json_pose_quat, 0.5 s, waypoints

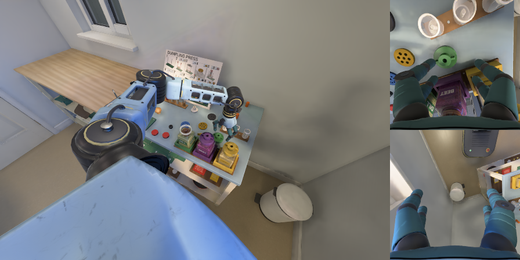R 343 -335 413, 0 0 -100, 0 100 0, 112, tips 19 -66 131, 19 66 131, -19 66 131, -19 -66 131. L 488 260 91, -1 0 -100, -5 -100 0, 69, tips 19 43 131, 19 -43 131, -19 -42 131, -19 43 131. Base. Head 48 52. Camera 104 56 634, 41 46 -79, 74 -67 0
{"right": {"position": [0.343, -0.335, 0.413], "rotation": [0.001, 0.000, 1.000, 0.000], "gripper": 0.112, "thumb": [0.019, -0.066, 0.131], "index": [0.019, 0.066, 0.131], "middle": [-0.019, 0.066, 0.131], "ring": [-0.019, -0.066, 0.131]}, "left": {"position": [0.488, 0.260, 0.091], "rotation": [0.000, 1.000, -0.023, -0.004], "gripper": 0.069, "thumb": [0.019, 0.043, 0.131], "index": [0.019, -0.043, 0.131], "middle": [-0.019, -0.042, 0.131], "ring": [-0.019, 0.043, 0.131]}, "base": [0.000, 0.000, 0.000], "head": [0.837, 0.907]}

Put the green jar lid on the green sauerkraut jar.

{"left": {"position": [0.490, 0.287, 0.029], "rotation": [0.001, 1.000, -0.001, 0.000], "thumb": [0.018, 0.042, 0.131], "index": [0.019, -0.042, 0.131], "middle": [-0.019, -0.043, 0.131]}}
